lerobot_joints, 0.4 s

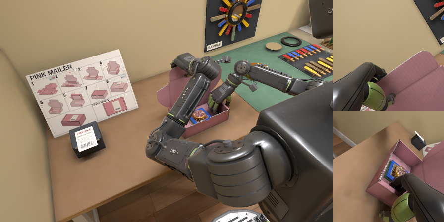R joints 44 24 -45 75 74 -76 -62, 507 -102 19, 4 -4 -100, 1 100 -4, 42, tips 15 18 125, 21 75 125, 4 75 125, -12 76 122, -28 78 110. L joints 50 13 -49 105 -4 -87 51, 590 43 239, 46 2 -89, -89 -3 -46, 19, tips 16 -31 123, 21 -64 125, 4 -65 125, -13 -66 121, -27 -68 109. Torso joints 429. Base. Camera -115 400 786, 67 -25 -70, -41 -91 -8
{"right_j1.pos": 43.7, "right_j2.pos": 24.2, "right_j3.pos": -44.5, "right_j4.pos": 74.6, "right_j5.pos": 73.6, "right_j6.pos": -76.2, "right_j7.pos": -61.7, "right_grip.pos": 44, "right_thumb_x.pos": 15.2, "right_thumb_y.pos": 18.2, "right_thumb_z.pos": 124.6, "right_index_x.pos": 20.9, "right_index_y.pos": 74.6, "right_index_z.pos": 125.4, "right_middle_x.pos": 3.6, "right_middle_y.pos": 75.4, "right_middle_z.pos": 125.5, "right_ring_x.pos": -12.2, "right_ring_y.pos": 76.2, "right_ring_z.pos": 121.7, "right_little_x.pos": -27.6, "right_little_y.pos": 78.0, "right_little_z.pos": 109.6, "left_j1.pos": 50.0, "left_j2.pos": 13.3, "left_j3.pos": -49.1, "left_j4.pos": 104.8, "left_j5.pos": -3.5, "left_j6.pos": -86.7, "left_j7.pos": 51.4, "left_grip.pos": 20, "left_thumb_x.pos": 15.6, "left_thumb_y.pos": -30.8, "left_thumb_z.pos": 123.2, "left_index_x.pos": 21.0, "left_index_y.pos": -64.0, "left_index_z.pos": 124.9, "left_middle_x.pos": 4.4, "left_middle_y.pos": -65.0, "left_middle_z.pos": 125.1, "left_ring_x.pos": -12.9, "left_ring_y.pos": -66.3, "left_ring_z.pos": 121.4, "left_little_x.pos": -27.2, "left_little_y.pos": -67.8, "left_little_z.pos": 109.3, "t1.pos": 428.8, "forward.pos": 0.0, "left.pos": 0.0, "turn_left.pos": 0.0}

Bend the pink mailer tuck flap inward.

{"right_j1.pos": 43.5, "right_j2.pos": 24.0, "right_j3.pos": -45.1, "right_j4.pos": 74.2, "right_j5.pos": 72.7, "right_j6.pos": -75.7, "right_j7.pos": -61.6, "right_grip.pos": 49, "right_thumb_x.pos": 15.2, "right_thumb_y.pos": 18.4, "right_thumb_z.pos": 124.6, "right_index_x.pos": 20.9, "right_index_y.pos": 85.6, "right_index_z.pos": 126.4, "right_middle_x.pos": 3.5, "right_middle_y.pos": 75.4, "right_middle_z.pos": 125.5, "right_ring_x.pos": -12.1, "right_ring_y.pos": 76.2, "right_ring_z.pos": 121.7, "right_little_x.pos": -27.6, "right_little_y.pos": 78.1, "right_little_z.pos": 109.7, "left_j1.pos": 50.0, "left_j2.pos": 13.3, "left_j3.pos": -49.1, "left_j4.pos": 104.8, "left_j5.pos": -3.6, "left_j6.pos": -86.6, "left_j7.pos": 51.5, "left_grip.pos": 23, "left_thumb_x.pos": 15.0, "left_thumb_y.pos": -28.4, "left_thumb_z.pos": 124.4, "left_index_x.pos": 20.6, "left_index_y.pos": -65.7, "left_index_z.pos": 125.5, "left_middle_x.pos": 4.4, "left_middle_y.pos": -65.8, "left_middle_z.pos": 125.7, "left_ring_x.pos": -12.9, "left_ring_y.pos": -66.3, "left_ring_z.pos": 121.5, "left_little_x.pos": -27.0, "left_little_y.pos": -68.2, "left_little_z.pos": 109.1, "t1.pos": 428.6, "forward.pos": 0.0, "left.pos": 0.0, "turn_left.pos": 0.0}
